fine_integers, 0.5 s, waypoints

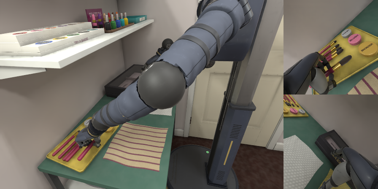R 384 -192 613, 0 0 -100, 99 16 0, 96, tips 15 -12 123, 21 106 124, 4 106 125, -13 107 122, -28 104 102. L 549 374 493, 3 0 -100, -99 15 -3, 5, tips 18 -33 106, 18 -61 108, 6 -44 64, -10 -42 57, -22 -41 53. Base. Camera 184 770 1021, 24 -83 -50, -97 -25 -6
38439,-19227,61337,20292,23962,19,9600,1494,-1206,12306,2112,10568,12423,394,10635,12531,-1255,10672,12162,-2816,10438,10222,54873,37447,49304,-20325,23674,-373,509,1761,-3258,10604,1792,-6093,10798,637,-4441,6443,-1032,-4228,5733,-2160,-4108,5253,0,0,0

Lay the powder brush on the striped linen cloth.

38433,-19234,61346,20289,23956,21,9600,1492,-1200,12307,2112,10562,12425,393,10631,12533,-1256,10666,12164,-2816,10434,10224,39509,30367,49154,-21547,22475,-422,0,1767,-3524,10474,1812,-5787,10616,636,-4464,6509,-1053,-4259,5718,-2122,-4104,5247,1,0,0
